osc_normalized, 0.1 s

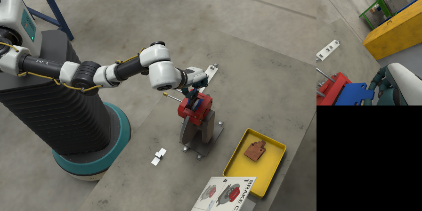R 688 -376 1096, 23 -16 -96, 66 75 3, 7, tips 17 31 107, 18 61 108, 6 45 63, -10 43 56, -22 42 51. Base. Camera 605 -937 1950, -5 53 -85, 99 -10 -13

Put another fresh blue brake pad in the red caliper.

[-0.002, 0.001, -0.024, 0.000, 0.000, 0.000, 1.00, 0.000, 0.000, 0.000, 0.000, 0.000, 0.000, 0.000, 0.000, 0.000, 0.000, 0.000, 0.000, 0.000, 0.000, 0.000, 0.000, 0.000, 0.000]
